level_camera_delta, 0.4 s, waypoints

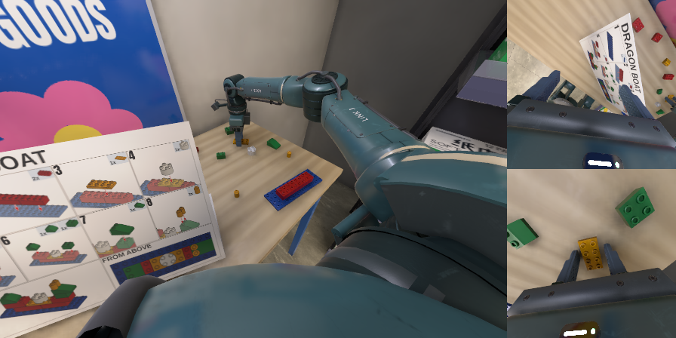R -57 402 578, 1 100 0, 6 0 100, 46. L -402 58 47, 0 100 -1, 29 1 96, 110. Base. Head -33 45. Camera 414, 0 70 71, 100 0 0

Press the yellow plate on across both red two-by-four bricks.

R500500500500500500454 L500500500 B500500500 E500500
